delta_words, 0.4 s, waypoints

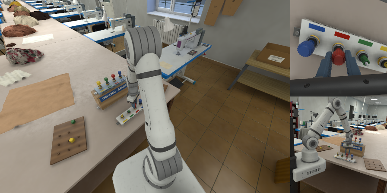R -82 653 530, 0 100 -1, -38 -1 -92, 25. Base. Camera 730, 0 73 69, 100 0 0

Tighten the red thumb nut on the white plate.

R away 1 cw 1 open 15 B500500500
